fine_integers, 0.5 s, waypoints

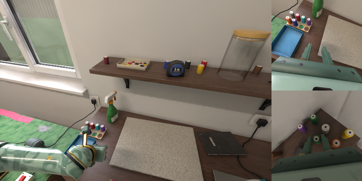R 693 -473 1263, 57 -34 -75, -51 -86 0, 30. L 378 283 946, 66 14 -74, 21 -98 -1, 34. Base. Head 18 34. Camera 125 27 1476, 79 26 -56, 31 -95 0
69334,-47323,126285,26747,-7415,10087,2998,37760,28260,94639,-28420,-2942,-10964,3428,0,0,0,3144,5945

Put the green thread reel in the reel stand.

69334,-47323,126285,26700,-7412,10084,1675,37840,28255,94677,-28369,-3114,-10943,3428,-29,-30,-11,3135,5963
